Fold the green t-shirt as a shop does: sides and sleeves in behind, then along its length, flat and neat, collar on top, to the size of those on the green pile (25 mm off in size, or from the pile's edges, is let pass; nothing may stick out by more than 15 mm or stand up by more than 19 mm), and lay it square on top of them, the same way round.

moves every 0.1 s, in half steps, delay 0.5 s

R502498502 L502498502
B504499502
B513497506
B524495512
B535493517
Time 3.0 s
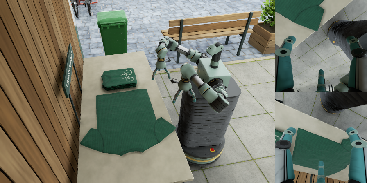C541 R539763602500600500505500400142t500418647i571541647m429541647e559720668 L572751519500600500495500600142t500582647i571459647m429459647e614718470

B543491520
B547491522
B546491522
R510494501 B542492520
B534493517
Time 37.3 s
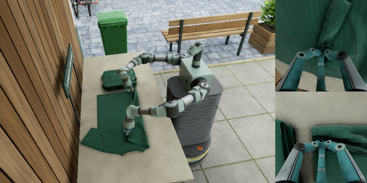C541 R473824625531595505465516408000t500491644i504503642m495505643e507760670 L467822498478597496583521552001t500509644i507495643m493495643e548748487

R490496499t500501499i500500499m501497499 L494496499t500499499i497502498m503502498
R490496499500500504500t500493502i509505504m492503503 L492496499t500507502i506497503m493497503
R492496499t500491502i511507504m490504503 L492496499t500509502i509495503m490494503
R494496499500500504500t500489502i512507504m488506503 L492496501500500502500t500511502i512493503m488493503
R494496499t500494501i507504502m493503502 L492496501t500506501i507496501m494496501
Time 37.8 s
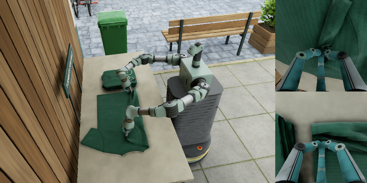C541 R470824625530595505465516408000t500491644i504503642m494505643e506760667 L466823498478597496583521552001t500509644i507496644m493496643e547748488

R494494499500500504500t500495500i506503500m495503500 L492496501t500505500i505497500m495497500
Rt500497500m497502500 L492496499t500504500i503498500m497498500
R498494502500500504500t500495500i505503500m496503500 L494496499t500505500i504497500m496497500
R500494502m496502500 L496494500500500502500i504498500m496498500
R502488502499500506500t500496500i503502500m497502500 L500490500t500503500i503498500
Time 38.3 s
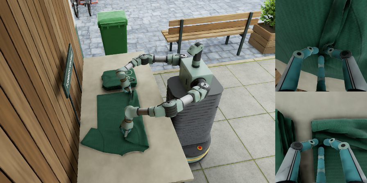C541 R468824624528596505464515408022t500481647i516509647m484509646e506760666 L464823497477597496583521552023t500520646i517491647m483490646e546749489

R504482500497500508500i502501500m497502500 L502482500m498499500
R506468503497500510500m498501500 L504468496i501499500
R508458503497500512500t500499500i501501500 L507456495t500501500i501499500m499499500
R510448503499500512500 L509446495
R512444503499500512500 L511442495500500498500
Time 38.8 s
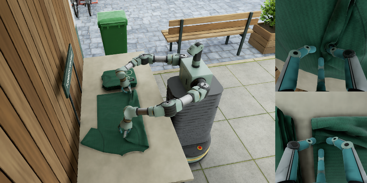C541 R466824624526596505464514408035t500475647i522513647m478512646e506759666 L462823497477597496583522552035t500526646i522487647m478487646e545750491

R514442504498500514500 L515442496501500494500
R516442504496500514500 L519442496501500492500
R520442504496500514500 L522442498501500490500
R524442505496500514500 L528442499501500488500
R528438505498500516500 L534440500501500488500
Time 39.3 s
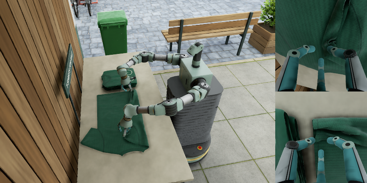C541 R467817624519598503463510408039t500472647i524514647m476514646e507756671 L463816496476597496582522552039t500528646i524486647m476486646e546747490

R530438505498500516500 L540440501501500488500
R533436508498500514500 L546438501501500488500
R533440508496500514500 L546440501501500488500
R525454507 L536454502
hold
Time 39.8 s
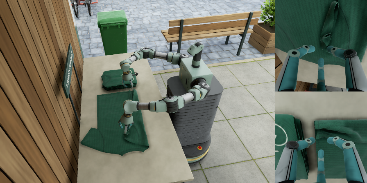C541 R470806625510600501462505407039t500472647i524514647m476514646e509750678 L466806495482598497584517552039t500528646i524486647m476486646e547740490

hold
hold
hold
hold
R504496500
